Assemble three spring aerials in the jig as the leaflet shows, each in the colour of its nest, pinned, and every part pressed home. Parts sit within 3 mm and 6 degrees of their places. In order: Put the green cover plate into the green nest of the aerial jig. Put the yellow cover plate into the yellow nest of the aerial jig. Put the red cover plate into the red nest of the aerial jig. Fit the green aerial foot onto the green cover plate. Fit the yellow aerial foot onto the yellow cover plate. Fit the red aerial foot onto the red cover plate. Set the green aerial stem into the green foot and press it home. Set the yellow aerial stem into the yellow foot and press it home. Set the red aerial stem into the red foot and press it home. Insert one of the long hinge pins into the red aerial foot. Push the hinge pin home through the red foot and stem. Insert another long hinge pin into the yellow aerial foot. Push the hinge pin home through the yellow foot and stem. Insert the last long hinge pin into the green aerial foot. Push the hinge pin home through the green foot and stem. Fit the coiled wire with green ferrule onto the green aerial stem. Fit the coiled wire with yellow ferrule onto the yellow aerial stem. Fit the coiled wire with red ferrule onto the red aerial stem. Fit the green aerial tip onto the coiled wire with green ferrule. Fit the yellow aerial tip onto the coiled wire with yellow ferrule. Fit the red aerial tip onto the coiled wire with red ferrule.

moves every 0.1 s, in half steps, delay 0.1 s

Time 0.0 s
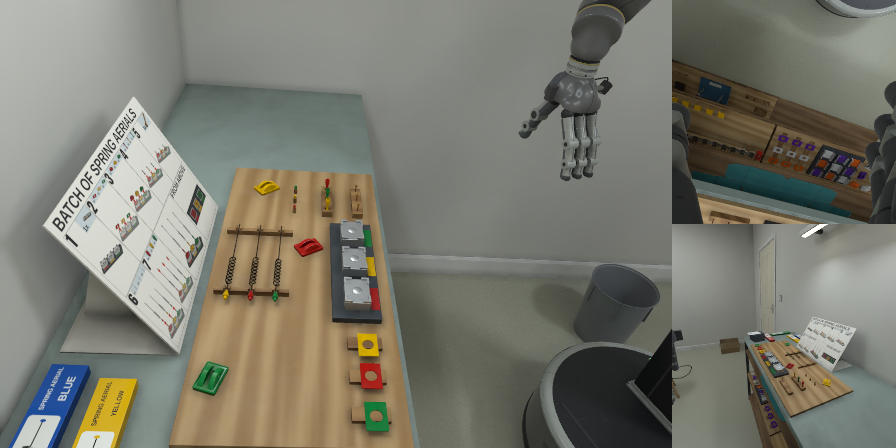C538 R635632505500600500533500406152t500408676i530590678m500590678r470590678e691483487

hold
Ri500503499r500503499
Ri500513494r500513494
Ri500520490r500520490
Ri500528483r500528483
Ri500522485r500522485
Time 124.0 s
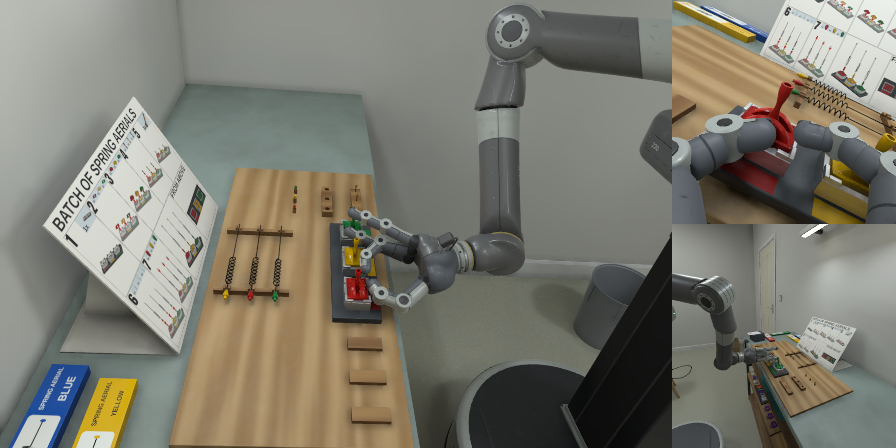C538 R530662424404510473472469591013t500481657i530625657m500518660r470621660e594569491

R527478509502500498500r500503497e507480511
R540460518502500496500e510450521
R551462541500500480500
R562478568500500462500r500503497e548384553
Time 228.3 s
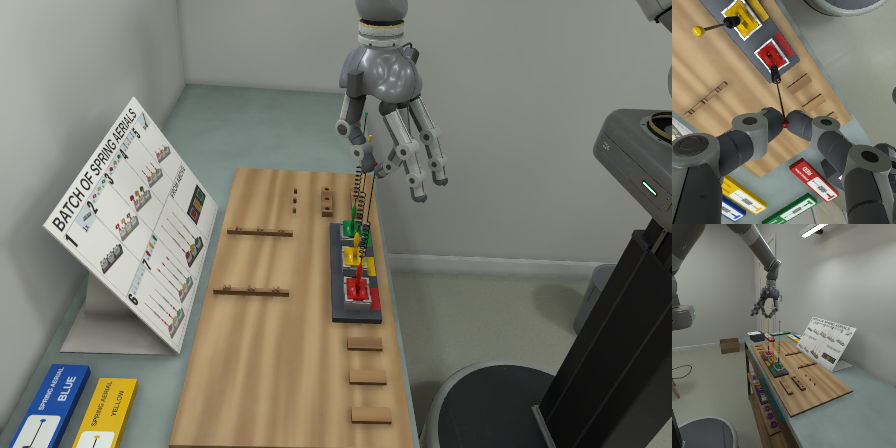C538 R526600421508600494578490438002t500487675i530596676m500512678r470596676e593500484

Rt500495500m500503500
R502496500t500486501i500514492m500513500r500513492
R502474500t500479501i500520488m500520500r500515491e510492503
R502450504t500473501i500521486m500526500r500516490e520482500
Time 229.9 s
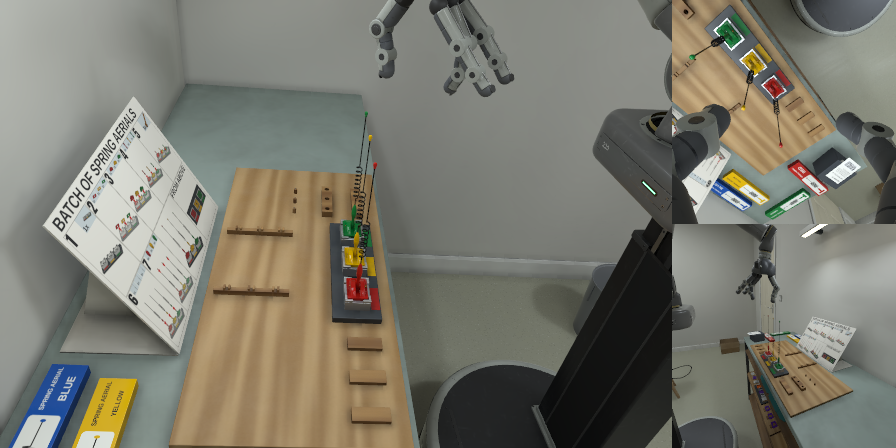C538 R541572443507600494578491438090t500442676i530624657m500556678r470622659e615508507

hold
hold
hold
hold
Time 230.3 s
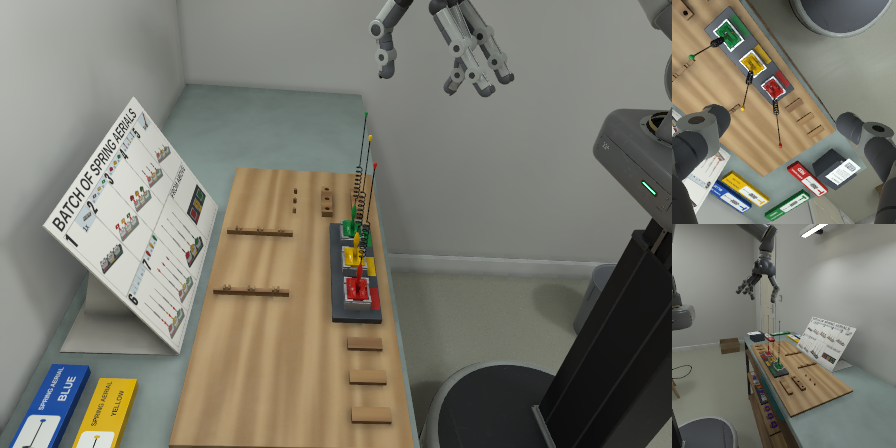C538 R541572443508600494578491438090t500442676i530624657m500556678r470622659e614508507

hold
hold
hold
hold
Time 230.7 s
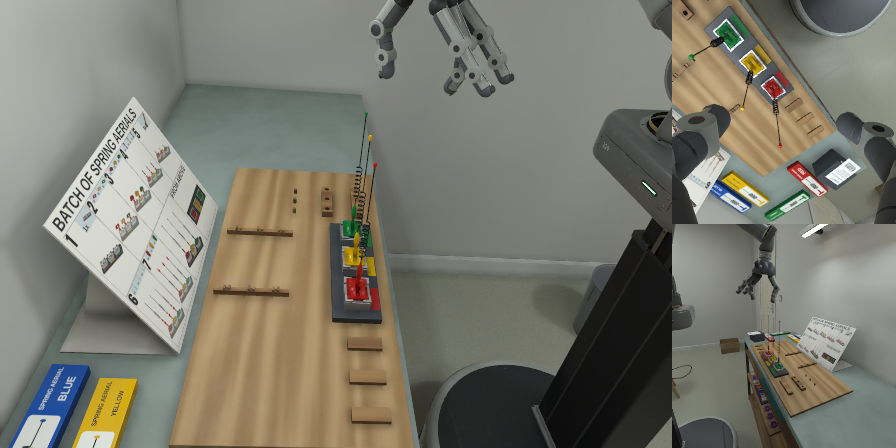C538 R541572443508600494578490438090t500442676i530624657m500556678r470622659e614508507

hold
hold
hold
hold
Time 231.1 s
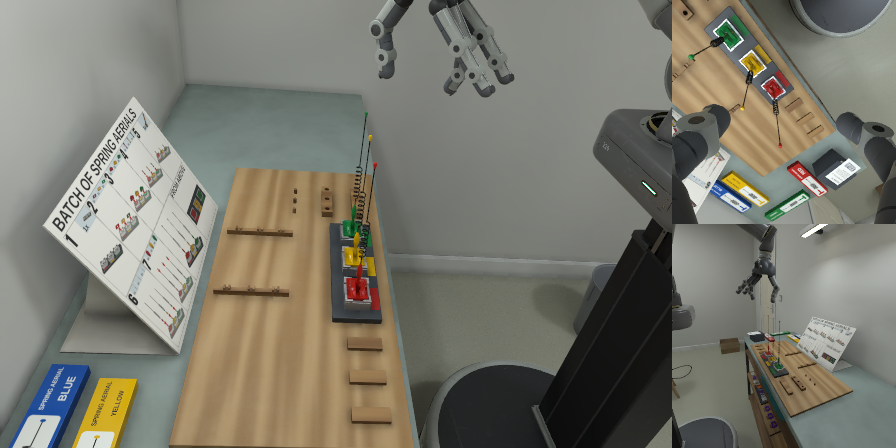C538 R541572443508600494578490438090t500442676i530624657m500556678r470622659e614508507

done
